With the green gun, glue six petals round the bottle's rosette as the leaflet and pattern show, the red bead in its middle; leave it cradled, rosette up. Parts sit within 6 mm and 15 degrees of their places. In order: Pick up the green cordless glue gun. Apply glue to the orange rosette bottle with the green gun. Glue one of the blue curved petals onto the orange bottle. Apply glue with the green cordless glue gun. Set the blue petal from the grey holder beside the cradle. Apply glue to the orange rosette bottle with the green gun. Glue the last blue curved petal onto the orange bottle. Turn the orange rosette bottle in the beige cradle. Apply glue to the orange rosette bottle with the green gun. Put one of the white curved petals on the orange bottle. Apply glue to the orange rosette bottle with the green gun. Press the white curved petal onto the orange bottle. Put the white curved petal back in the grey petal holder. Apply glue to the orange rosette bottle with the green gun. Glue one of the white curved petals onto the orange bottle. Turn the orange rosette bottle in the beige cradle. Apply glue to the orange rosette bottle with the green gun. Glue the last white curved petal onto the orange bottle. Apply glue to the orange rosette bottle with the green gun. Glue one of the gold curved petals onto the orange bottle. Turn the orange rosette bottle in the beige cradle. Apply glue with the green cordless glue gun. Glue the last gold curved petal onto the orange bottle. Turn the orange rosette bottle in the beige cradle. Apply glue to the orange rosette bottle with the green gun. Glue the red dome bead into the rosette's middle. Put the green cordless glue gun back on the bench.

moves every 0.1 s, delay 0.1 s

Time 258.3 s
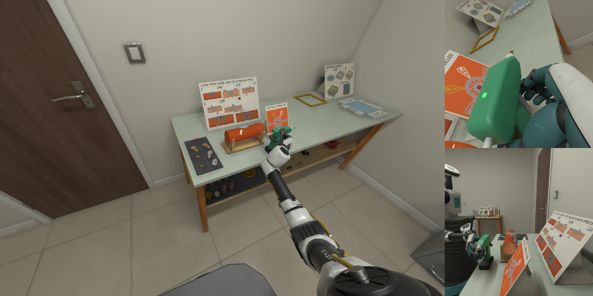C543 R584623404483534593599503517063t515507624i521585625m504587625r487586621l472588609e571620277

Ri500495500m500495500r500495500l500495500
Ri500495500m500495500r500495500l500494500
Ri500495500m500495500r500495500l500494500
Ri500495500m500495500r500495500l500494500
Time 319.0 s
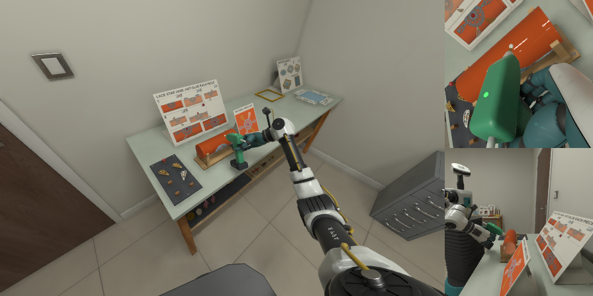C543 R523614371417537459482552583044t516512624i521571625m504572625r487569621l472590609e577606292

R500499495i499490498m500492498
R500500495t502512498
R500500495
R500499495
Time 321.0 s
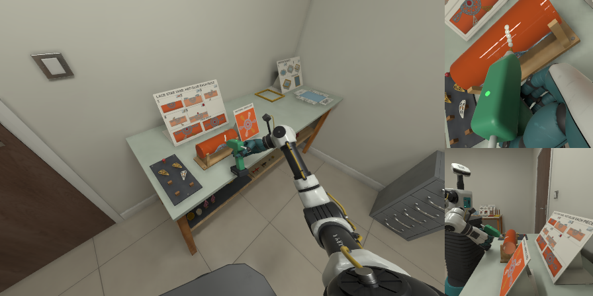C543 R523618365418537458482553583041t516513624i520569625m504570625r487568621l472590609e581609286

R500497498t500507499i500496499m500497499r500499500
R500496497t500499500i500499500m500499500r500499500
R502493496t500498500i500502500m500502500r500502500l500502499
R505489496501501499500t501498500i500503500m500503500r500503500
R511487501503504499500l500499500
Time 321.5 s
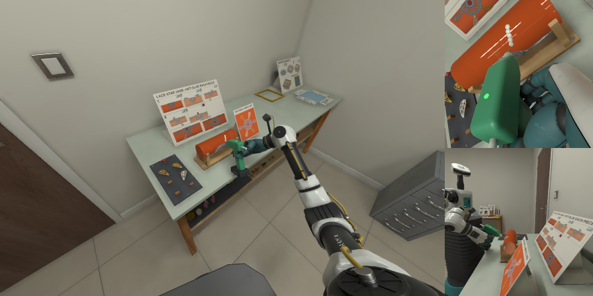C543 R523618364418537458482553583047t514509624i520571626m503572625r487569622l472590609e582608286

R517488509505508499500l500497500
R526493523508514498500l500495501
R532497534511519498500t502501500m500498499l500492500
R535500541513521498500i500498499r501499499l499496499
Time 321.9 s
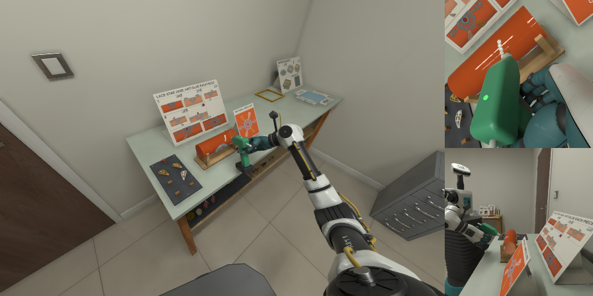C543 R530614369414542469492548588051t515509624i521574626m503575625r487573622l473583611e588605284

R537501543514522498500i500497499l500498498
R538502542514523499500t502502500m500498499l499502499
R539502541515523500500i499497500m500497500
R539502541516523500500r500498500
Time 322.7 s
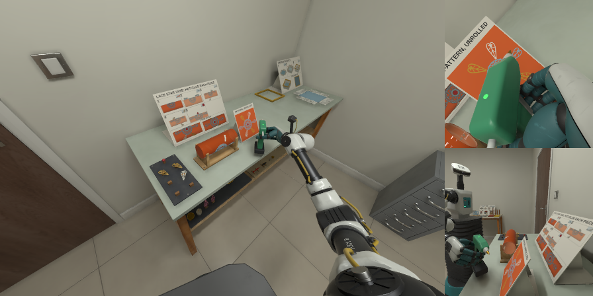C543 R560618404417542537545512588050t516509624i520573625m503573625r487572621l472580610e588607283

R510512509505507500500m501498499
R503510503
R500505500t500497499i501509500m501509499r501512500l500506500
R499502499500501500500t500489500i501520501m500520500r501517501l500513498
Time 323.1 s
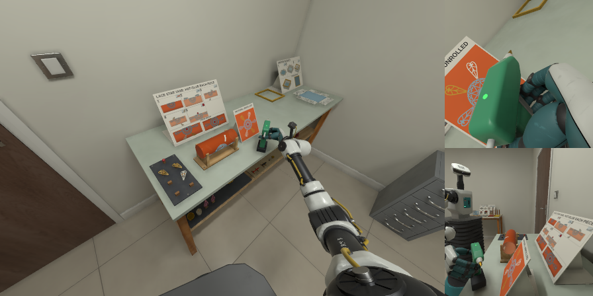C543 R566622410422538549555504584049t516508625i520572625m504573625r487571621l472580610e584609284

Rt499488500i501522500m500520500r501519500
Rt499490500i501512500m500511501r500511500
Rt499498499i500501499m500502500
Rt499502500i500497500m500498500r499501500
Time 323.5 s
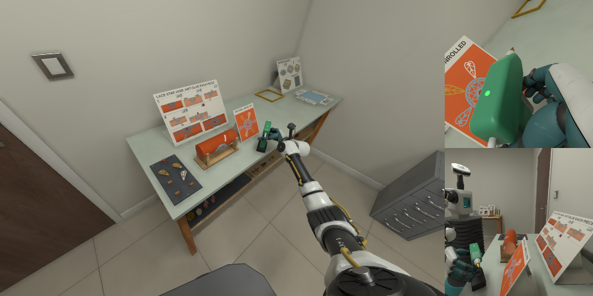C543 R566623410422538550555504583082t516496625i521594625m504593625r488591622l472593608e583609284

hold
R500498498t500503500
R501497497t500504500
R504496495t500504500
R508495493
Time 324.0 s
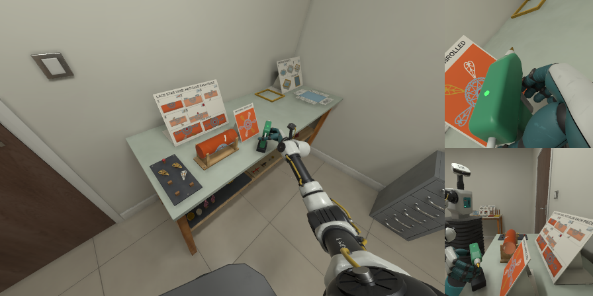C543 R566624410422538550555505583076t515500624i521591625m504591625r487592622l472593608e583609284

R515492489
R520488486
R518486487
R513487490
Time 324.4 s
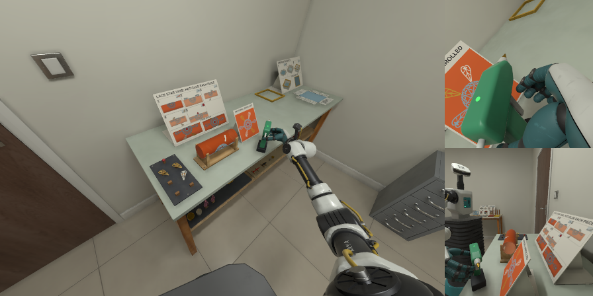C543 R572621406422538550556505583074t515502624i521591625m504591625r487592622l472593608e590607280

R506491494
hold
hold
hold
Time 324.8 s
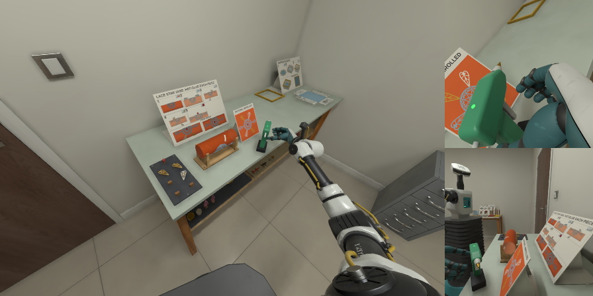C543 R575618404422538550555505583074t515502624i521591625m504591625r487592622l472593608e595604278

Ri500501500m500499500
R499497498t500497500i499505500m500488498r500493499l501499501
Rt500492500i497510500m500468484r500474492l502482503
Rt500488499i495512499m501456461r501454470l506454492
Rt500489498i495509498m502468455r503458451l507448466
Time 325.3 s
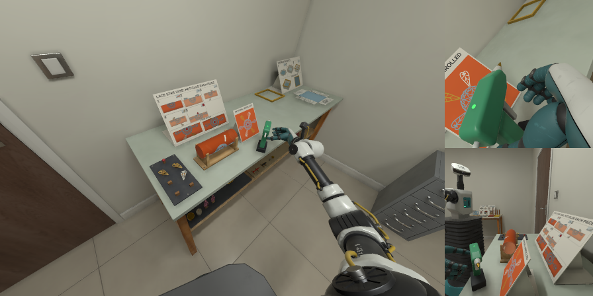C543 R575618404422538550555505583073t515499624i520597626m504576621r487581620l473588610e595604278

Rt500493499m502486468r502477456l504469450
Rm501497487l500494463
Rm500499496
Rr500500498l501499496
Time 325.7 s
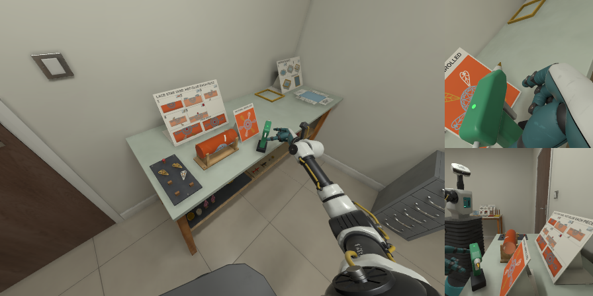C543 R575618404422538550555505583073t515487623i515606624m506544576r490540569l479538565e595604278

R498492497501498498500t500512502i500488502r500500498l501500497
R495483494503496494500t500514502
R487469487505491488500t500514501i500487501
R476456480507485480500i500489492l500500499
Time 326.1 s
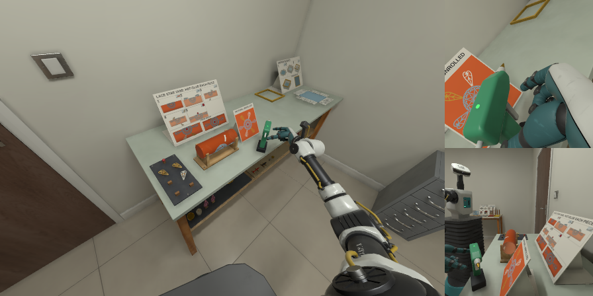C543 R574616403422540549553502585059t515495624i515596626m506544575r490540566l479539560e596603277

R461454475507480475500i500489488
R446466472505475471500i501489483
R435484474502472472500t500499497i501490489
R427497476500468473500t500504493i501495494
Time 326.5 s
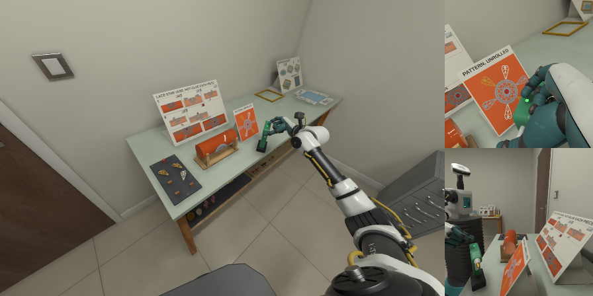C543 R561602395428561534528481594043t515504625i515580613m506544575r490540566l479539560e601598277

R423505475500466475500t501511486i501497499
R423506473501463476500t500511484i500497500
R424505470502460476500t500510488
R424504467502458477500t499503499i500497499
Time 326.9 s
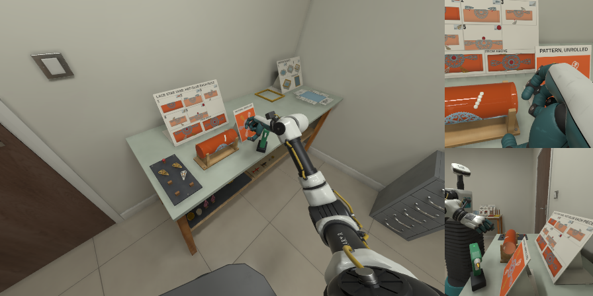C543 R532604384445583505477480595029t516514612i517574608m506544575r490540566l479539560e580607289

R425507467503457479500t500508500i502490496m500500497r500501498l500500498
R425510468504457482500t501503498i501498499m500500499r500501500l500500499
R425516470507457486500t501511494i501492497m500500498r500500499l500500499
R428522472509461492500t502518492i502488495m500500497r500500497l500500498
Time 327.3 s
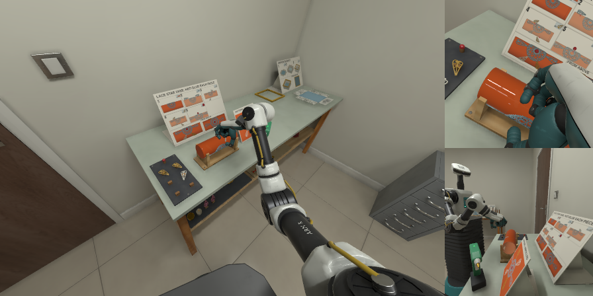C543 R500609370479596484419492559018t516522607i518567606m506544573r490541565l479539558e538607299

R430530473508463495500t500498500i499505502m500500501r500500501l500500501
R434536473506464495500i498510504
R442540475504466495500i498512504m500500502
R454542478502470494500t500495501m500500501
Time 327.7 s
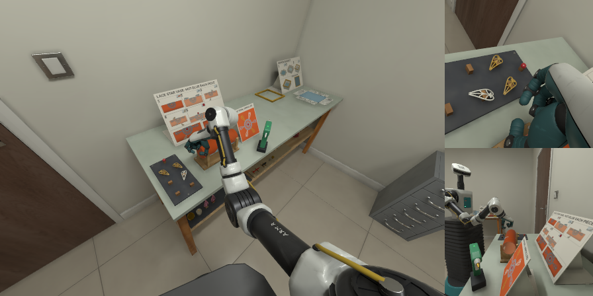C543 R476620361493599486402495517014t517526605i517568607m506543573r490540565l479539559e519605296

R469536484500478495500
R483525490500487497500
R494513495500495499500
hold
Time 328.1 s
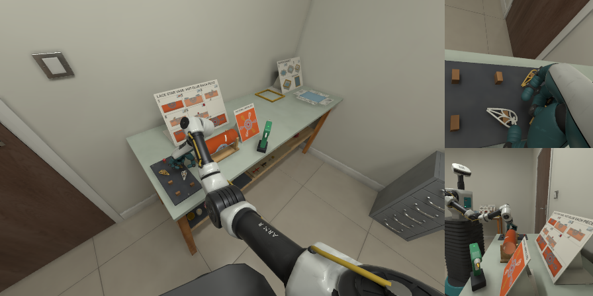C543 R463634355504599486401502485021t517522606i517572607m506543574r490540566l479539559e508600295

hold
hold
hold
R499502499501500501500
R499507500502500502500
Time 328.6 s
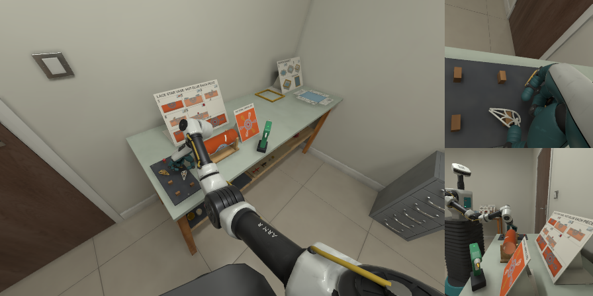C543 R463636354504599486401502484021t517521606i517572607m506543574r490540566l479539559e508600294

R500512500502500503500t500502499i500498499m500500499r500500499l500500499
R500514500502500503500t500501500i500499500m500500501r499500500l501500500
R500511499t500502500i500498500m500500499r500500499l500500499
R499508499t500502500m500500497r500500498l500500498
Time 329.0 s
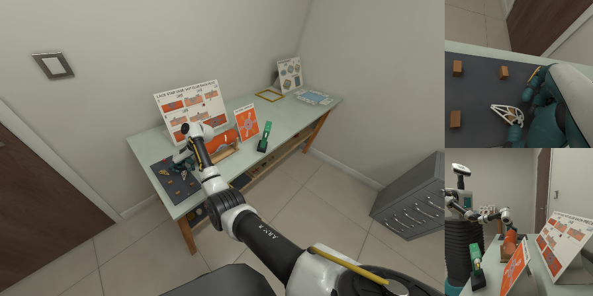C543 R463640355501599488401499484020t517523606i517571607m506543574r490540565l479539559e509602293

Rt500500501i500500501m500500501r500500501l500500501
Rt500502500i500498500m501500500r499500500l501500500
Rt500499500i500499500m500500502r500500502l500500502
Rt500502499i500497499m500500499r500500499l500500499
